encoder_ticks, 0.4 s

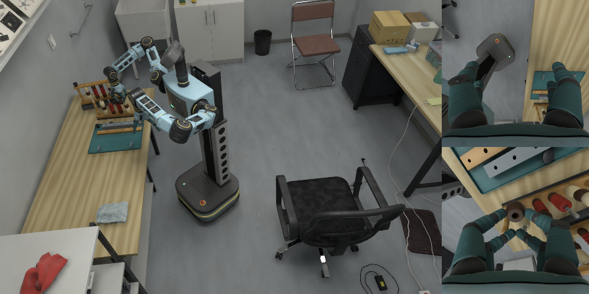R joints 52 123 -63 122 -78 79 -121, 257 -510 966, -7 -4 -100, 53 -85 -1, 25, tips 19 -21 131, 19 21 131, -19 8 127, -19 -7 127. L joints 114 27 -82 109 -63 100 50, 349 36 1126, 0 0 -100, 81 -59 0, 112, tips 19 66 131, 19 -66 131, -19 -66 131, -19 66 131. Torso joints 684. Base. Camera 784 1250 2262, -41 -54 -74, -76 65 -5
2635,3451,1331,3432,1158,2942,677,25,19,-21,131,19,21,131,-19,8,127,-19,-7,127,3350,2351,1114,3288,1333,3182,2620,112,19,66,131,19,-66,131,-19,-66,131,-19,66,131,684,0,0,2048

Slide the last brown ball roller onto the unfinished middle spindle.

2595,3330,1408,3153,1145,3027,526,11,19,-12,128,19,7,126,-19,7,127,-19,-6,126,3350,2351,1114,3288,1333,3182,2620,112,19,66,131,19,-66,131,-19,-66,131,-19,66,131,684,0,0,2048
